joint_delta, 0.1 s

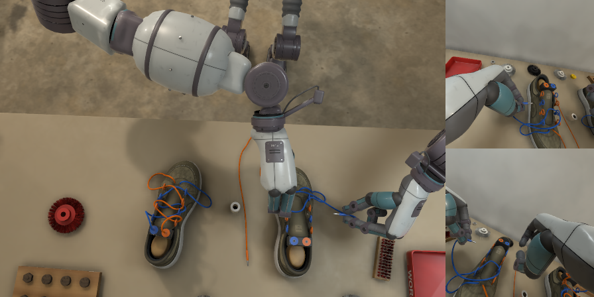R joints 145 27 -97 107 -136 67 -92, 841 95 181, 39 16 -91, 91 11 41, 3, tips 24 41 134, 27 75 136, 9 55 92. L joints 134 64 -90 100 91 -52 73, 841 260 123, 2 -69 -73, -93 -28 24, 0, tips 21 -48 153, 25 -68 156, 9 -55 79. Torso joints 242. Base. Camera 980 4 1023, -27 -6 -96, -16 99 -1

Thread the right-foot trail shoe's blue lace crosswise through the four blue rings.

R493450475485448543518501t500499500i501500500m500500499 L490474504469536483491500t502485495i503516494m500500500 B500500500
